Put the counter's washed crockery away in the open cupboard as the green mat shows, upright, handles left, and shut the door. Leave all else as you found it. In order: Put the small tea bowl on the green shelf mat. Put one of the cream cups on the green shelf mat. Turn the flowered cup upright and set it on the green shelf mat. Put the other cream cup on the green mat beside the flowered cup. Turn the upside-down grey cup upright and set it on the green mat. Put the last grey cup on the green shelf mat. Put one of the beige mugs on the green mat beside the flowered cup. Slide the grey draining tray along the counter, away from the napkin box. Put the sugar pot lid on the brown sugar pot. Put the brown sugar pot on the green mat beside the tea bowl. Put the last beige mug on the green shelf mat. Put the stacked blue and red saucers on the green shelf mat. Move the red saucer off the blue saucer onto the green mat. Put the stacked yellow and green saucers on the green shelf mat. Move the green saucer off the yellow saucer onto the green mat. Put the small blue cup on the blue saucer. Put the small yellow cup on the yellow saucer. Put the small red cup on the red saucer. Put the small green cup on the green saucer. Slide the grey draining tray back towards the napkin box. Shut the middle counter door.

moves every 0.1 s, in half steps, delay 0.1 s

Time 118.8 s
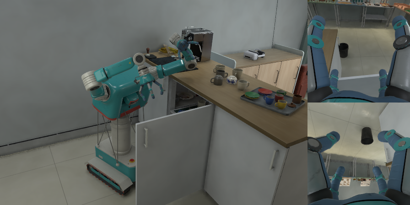C526 R504655586538587468593465514084t500451623i549500623m500549623r451500623e417640597 L560614679535514407444424468126t500573623i573500623m500427623r427500623e577659764

B529460529
B541461537
R504500499 L504500499 B549463545
B552465548
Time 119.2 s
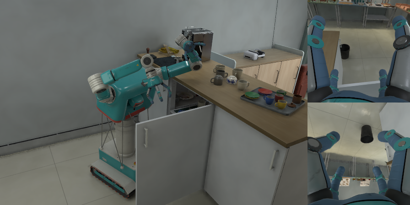C526 R517656577538587468592465515084t500451623i549500623m500549623r451500623e428640588 L572615670536514408444424467126t500573623i573500623m500427623r427500623e586659756

R499494504 B552467547
L499498501 B546469546
B534470541
B521471535
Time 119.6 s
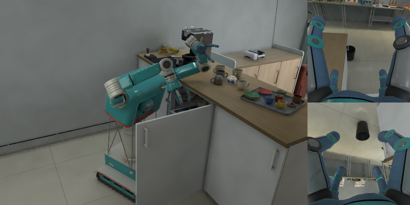C526 R542656567540587470592465520084t500451623i549500623m500549623r451500623e452640573 L591615663541514410446424464126t500573623i573500623m500427623r427500623e600660750

hold
hold
hold
R494498494 L498500493
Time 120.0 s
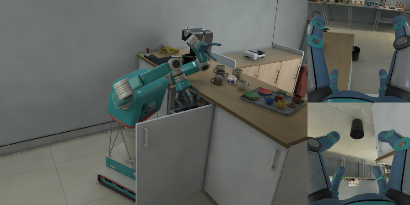C526 R552655570542587473590465526084t500451623i549500623m500549623r451500623e465640568 L595615670547513413449424461126t500573623i573500623m500427623r427500623e601659755

hold
hold
hold
hold
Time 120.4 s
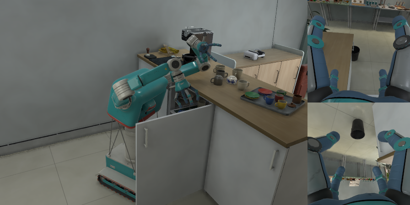C526 R551655569542587473590465525084t500451623i549500623m500549623r451500623e464640568 L595615668546514412448424461126t500573623i573500623m500427623r427500623e601659754

hold
hold
L509500517507500501500t500493500i493500500m500507500r507500500 B500500500
L523504534514498505500t500488500i488500500m500512500r512500500
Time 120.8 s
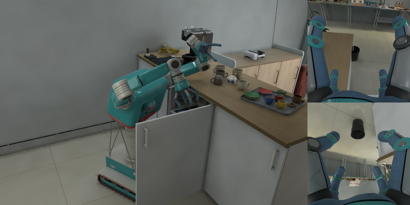C526 R551656569542587473590465525084t500451623i549500623m500549623r451500623e464640568 L595615668546514412448424460126t500573623i573500623m500427623r427500623e601659754

L538506547520498508500t500488500i488500500m500512500r512500500
L541504559526498508500t500491500i489500500m500511500r511500500
L552508570531496511500t500494500i496500500m500504500r504500500
L563514572534496514500i496500500m500504500r504500500
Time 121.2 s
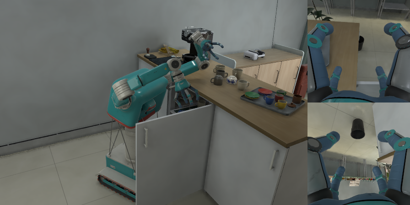C526 R551655569542587473590465525084t500451623i549500623m500549623r451500623e465640568 L604617679546531417453429447104t500559624i558500624m500442624r441500623e600659760

L562514574537496514500t500496501i486500500m500514500r514500500
L559512577536496512500t500503500i498500500m500502500r502500500
L558512575536496512500t500499500i494500500m500506500r506500500e481474526
L562514577536496512500t500500499i505500499m500495499r495500499e474464530
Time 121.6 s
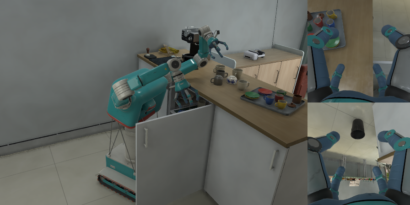C526 R551656569542587473590465525084t500451623i549500623m500549623r451500623e464640568 L617621695544556430461441429095t500557624i551500624m500449624r449500624e597656766

L561510575536496512500e472460523
L561512575536496512500e473460513
L561516573534496511500e477462506
L558524570533496512500e480468500
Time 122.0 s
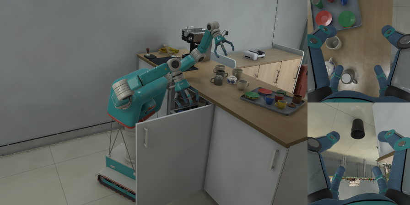C526 R551656569542587473590465525084t500451623i549500623m500549623r451500623e464640568 L631625712539576448468459415097t500556623i555500623m500445623r445500623e592648771

L553532566531496511500e484476502
L548540560528496508500e490488504
L545550554526496508500e496502507
L540560550524498507500
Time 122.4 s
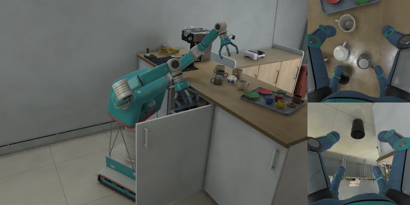C526 R551656569542587473590465525084t500451623i549500623m500549623r451500623e464639568 L642634726534588468473476407097t500556623i555500623m500445623r445500623e588642771

L539566546521498507500
L535568545521498507500
L535568545521498507500
L535568542521498507500
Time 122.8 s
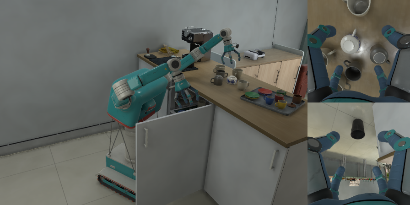C526 R551656569542587473590465525084t500451623i549500623m500549623r451500623e464640568 L651648736529594483475491404097t500556623i555500623m500445623r445500623e590647773

L533564540519498507500
L527554535517498505500
L522542529514498503500
L517534522511498503500
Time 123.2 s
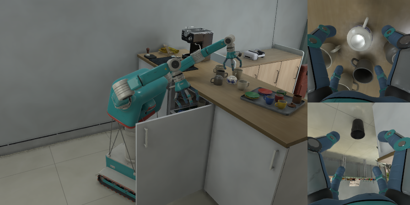C526 R551656569542587473590465525084t500451623i549500623m500549623r451500623e464640568 L658662744525597497477503403097t500556623i555500623m500445623r445500623e592651775

L509518514
hold
hold
hold
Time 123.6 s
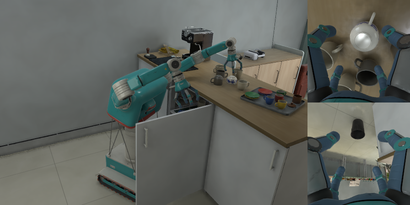C526 R551656569542587473590465525084t500451623i549500623m500549623r451500623e464640568 L659666746524597501477506403097t500556623i555500623m500445623r445500623e593653775

hold
hold
hold
L499494499
